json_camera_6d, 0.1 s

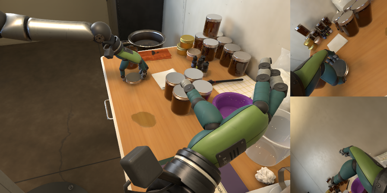R 122 -30 299, 8 -74 67, 92 -20 -34, 96, tips 15 -12 123, 21 106 124, 4 106 125, -13 107 122, -28 104 102. L -49 -80 802, 0 73 68, -98 14 -15, 60, tips 16 -11 124, 21 -85 125, 4 -86 125, -12 -82 121, -27 -83 109. Camera 1181, 1 -73 -68
{"right": {"position": [0.122, -0.030, 0.299], "rotation": [-0.385, -0.641, -0.664, 0.919, -0.203, -0.338], "gripper": 0.096, "thumb": [0.015, -0.012, 0.123], "index": [0.021, 0.106, 0.124], "middle": [0.004, 0.106, 0.125], "ring": [-0.013, 0.107, 0.122], "little": [-0.028, 0.104, 0.102]}, "left": {"position": [-0.049, -0.080, 0.802], "rotation": [0.206, 0.665, -0.718, -0.978, 0.137, -0.154], "gripper": 0.060, "thumb": [0.016, -0.011, 0.124], "index": [0.021, -0.085, 0.125], "middle": [0.004, -0.086, 0.125], "ring": [-0.012, -0.082, 0.121], "little": [-0.027, -0.083, 0.109]}}

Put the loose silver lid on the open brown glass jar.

{"right": {"position": [0.122, -0.030, 0.299], "rotation": [-0.385, -0.641, -0.664, 0.919, -0.203, -0.338], "gripper": 0.096, "thumb": [0.015, -0.012, 0.123], "index": [0.021, 0.106, 0.124], "middle": [0.004, 0.106, 0.125], "ring": [-0.013, 0.107, 0.122], "little": [-0.028, 0.104, 0.102]}, "left": {"position": [-0.049, -0.080, 0.803], "rotation": [0.206, 0.665, -0.718, -0.978, 0.138, -0.154], "gripper": 0.045, "thumb": [0.018, -0.050, 0.114], "index": [0.020, -0.061, 0.121], "middle": [0.004, -0.069, 0.122], "ring": [-0.012, -0.078, 0.121], "little": [-0.027, -0.079, 0.109]}}
